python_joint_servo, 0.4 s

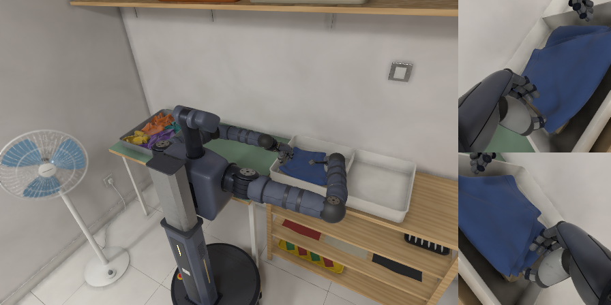R joints 73 89 -78 106 92 -41 -10, 512 -429 873, 14 0 -99, 91 40 13, 32, tips 15 24 124, 21 70 125, 4 70 125, -12 71 121, -28 72 109. L joints 81 -6 -86 87 39 -79 68, 511 -203 872, 13 -1 -99, -89 44 -12, 32, tips 15 -23 124, 21 -70 125, 4 -70 125, -12 -70 122, -28 -72 109. Torso joints 582. Base. Camera -640 -687 1880, 64 48 -60, 54 -84 -9
right.servo_j([1.271, 1.556, -1.354, 1.847, 1.609, -0.718, -0.176])
right.gripper.move(0.032)
right.move_thumb(0.015, 0.024, 0.124)
right.move_index(0.021, 0.070, 0.125)
right.move_middle(0.004, 0.070, 0.125)
right.move_ring(-0.012, 0.071, 0.121)
right.move_little(-0.028, 0.072, 0.109)
left.servo_j([1.420, -0.113, -1.506, 1.511, 0.689, -1.377, 1.188])
left.gripper.move(0.032)
left.move_thumb(0.015, -0.023, 0.124)
left.move_index(0.021, -0.070, 0.125)
left.move_middle(0.004, -0.070, 0.125)
left.move_ring(-0.012, -0.070, 0.122)
left.move_little(-0.028, -0.072, 0.109)
torso.move(0.582)
base.move(0.000, 0.000, 0.000)

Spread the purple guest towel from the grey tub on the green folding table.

right.servo_j([1.349, 1.556, -1.280, 1.860, 1.596, -0.858, -0.082])
right.move_thumb(0.015, 0.023, 0.124)
right.move_middle(0.004, 0.071, 0.125)
right.move_ring(-0.013, 0.071, 0.122)
right.move_little(-0.028, 0.073, 0.109)
left.servo_j([1.582, -0.033, -1.507, 1.538, 0.861, -1.344, 1.163])
left.move_thumb(0.014, -0.023, 0.124)
left.move_ring(-0.013, -0.071, 0.122)
left.move_little(-0.028, -0.073, 0.109)
